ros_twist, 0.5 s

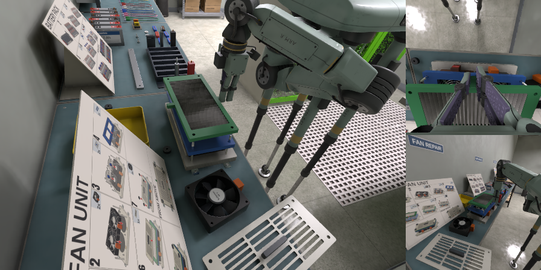R 490 115 138, 0 -1 -100, -4 100 -1, 11. Base. Camera 769 623 513, -29 -65 -70, -94 31 9

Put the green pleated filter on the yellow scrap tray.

twist: {linear: {x: 0.217, y: -0.099, z: 0.015}, angular: {x: 0.01, y: 0.01, z: 0.91}}
gripper: {position: 0.000}
cmd_vel: {linear: {x: 0.000, y: 0.000}, angular: {z: 0.000}}
